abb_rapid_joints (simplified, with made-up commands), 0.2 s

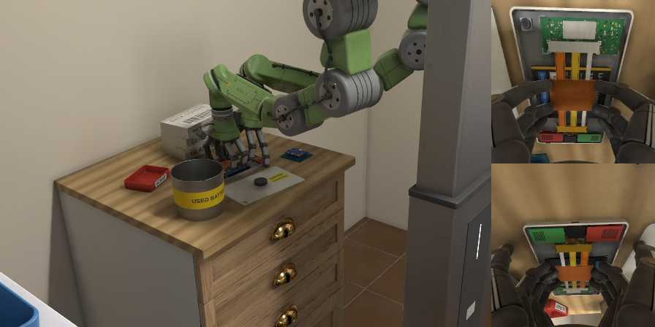R joints -26 8 31 65 52 -115 -106, 502 73 912, 4 28 -96, -99 13 0, 126, tips 19 -89 138, 18 90 139, -18 48 146, -18 -46 146. L joints -9 -7 55 51 42 -122 -136, 508 131 903, 1 0 -100, 99 -13 1, 55, tips 18 36 133, 18 -35 132, -18 -35 132, -18 35 133. Torso joints 809. Base. Camera -632 1231 1628, 63 -65 -41, -74 -67 -6
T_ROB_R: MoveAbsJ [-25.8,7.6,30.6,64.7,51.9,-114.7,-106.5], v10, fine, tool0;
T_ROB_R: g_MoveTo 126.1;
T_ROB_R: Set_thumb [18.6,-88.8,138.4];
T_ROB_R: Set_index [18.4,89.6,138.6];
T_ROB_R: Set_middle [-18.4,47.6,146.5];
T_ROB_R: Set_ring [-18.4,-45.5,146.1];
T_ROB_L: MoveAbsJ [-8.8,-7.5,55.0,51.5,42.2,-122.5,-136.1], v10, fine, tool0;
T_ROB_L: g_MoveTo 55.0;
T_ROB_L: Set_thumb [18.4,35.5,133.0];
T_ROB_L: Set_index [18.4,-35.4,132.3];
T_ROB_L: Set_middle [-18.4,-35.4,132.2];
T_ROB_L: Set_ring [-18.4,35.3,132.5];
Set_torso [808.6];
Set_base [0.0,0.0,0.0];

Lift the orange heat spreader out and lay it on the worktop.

T_ROB_R: MoveAbsJ [-26.4,8.0,29.0,64.1,49.3,-112.7,-107.3], v50, fine, tool0;
T_ROB_R: g_MoveTo 125.8;
T_ROB_R: Set_thumb [18.6,-88.9,138.4];
T_ROB_R: Set_index [18.4,89.9,138.4];
T_ROB_R: Set_middle [-18.4,38.5,148.1];
T_ROB_R: Set_ring [-18.4,-47.4,146.5];
T_ROB_L: MoveAbsJ [-8.6,-7.1,55.7,50.8,43.3,-123.7,-135.6], v20, fine, tool0;
T_ROB_L: g_MoveTo 40.3;
T_ROB_L: Set_thumb [18.4,30.7,133.0];
T_ROB_L: Set_index [18.4,-26.7,129.8];
T_ROB_L: Set_middle [-18.4,-26.6,129.8];
T_ROB_L: Set_ring [-18.4,27.4,129.9];
Set_torso [807.7];
Set_base [0.0,-0.1,0.0];
